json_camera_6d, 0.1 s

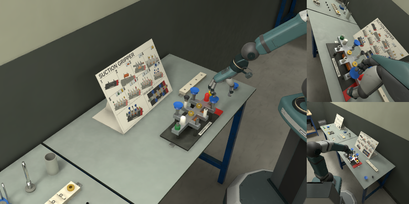R 311 -37 1550, 10 79 60, -98 -1 19, 52, tips 15 14 124, 24 80 125, 7 80 125. Base. Camera 1906, 5 -78 -62
{"arm": {"position": [0.311, -0.037, 1.550], "rotation": [-0.158, 0.608, -0.778, -0.982, -0.013, 0.189], "gripper": 0.052, "thumb": [0.015, 0.014, 0.124], "index": [0.024, 0.080, 0.125], "middle": [0.007, 0.080, 0.125]}, "base": [0.000, 0.000, 0.000]}

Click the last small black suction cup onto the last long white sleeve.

{"arm": {"position": [0.314, -0.054, 1.560], "rotation": [-0.207, 0.601, -0.772, -0.973, -0.047, 0.224], "gripper": 0.053, "thumb": [0.015, 0.013, 0.124], "index": [0.024, 0.082, 0.125], "middle": [0.006, 0.081, 0.125]}, "base": [0.000, 0.000, 0.000]}
